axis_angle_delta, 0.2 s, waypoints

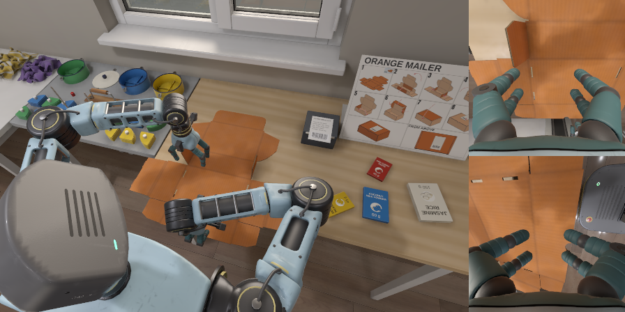R 289 -15 41, 33 0 -94, -94 0 -33, 44, tips 19 -30 114, 19 30 114, -19 30 114, -19 -30 114. L 473 94 99, 1 0 -100, 0 -100 0, 80, tips 19 48 131, 19 -48 131, -19 -48 131, -19 48 131. Base. Camera 32 -250 821, 54 23 -81, 30 -95 -7

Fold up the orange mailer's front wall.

right position: 0.2 -0.1 -0.1; rotation: 0.02 0.99 -0.16 0.3; gripper: 4.4; thumb: 0.0 0.0 0.0; index: 0.0 0.1 0.0; middle: 0.0 0.0 0.0; ring: 0.0 -0.1 0.0
left position: 0.2 -0.1 -0.1; rotation: 0.21 0.97 0.13 0.2; gripper: 8.0; thumb: 0.0 -0.1 0.0; index: 0.0 0.0 0.1; middle: 0.0 0.0 0.0; ring: 0.0 -0.1 0.1
base: -2.7 0.0 -0.1
